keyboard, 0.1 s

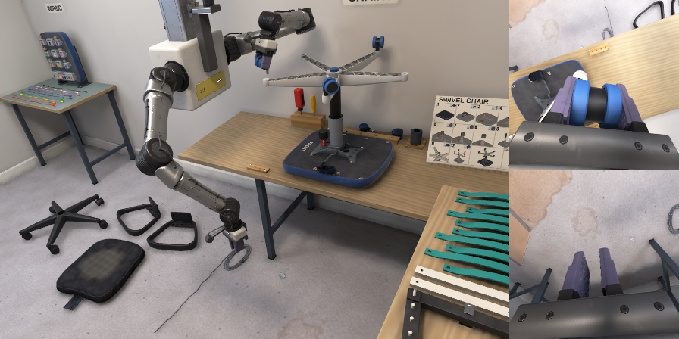R -207 1009 1105, -1 100 0, -62 -1 78, 18. L -34 475 1621, -31 94 -16, -46 0 89, 46. Base. Camera 1640, -7 52 85, 99 14 0

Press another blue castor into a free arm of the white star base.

L> x10
